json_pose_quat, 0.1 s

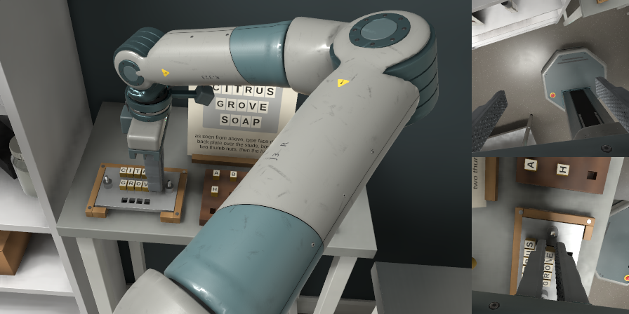R 557 -119 945, 0 0 -100, -99 -13 0, 14. L 331 161 1233, 0 0 -100, 0 -100 0, 128. Camera 6 -332 1611, 69 9 -72, 19 -98 6
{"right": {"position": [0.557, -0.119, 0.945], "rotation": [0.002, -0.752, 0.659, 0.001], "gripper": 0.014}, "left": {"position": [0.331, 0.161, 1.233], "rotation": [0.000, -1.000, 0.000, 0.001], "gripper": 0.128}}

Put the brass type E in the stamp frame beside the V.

{"right": {"position": [0.557, -0.119, 0.936], "rotation": [0.003, -0.754, 0.657, -0.001], "gripper": 0.008}, "left": {"position": [0.331, 0.162, 1.233], "rotation": [0.000, -1.000, -0.001, 0.001]}}
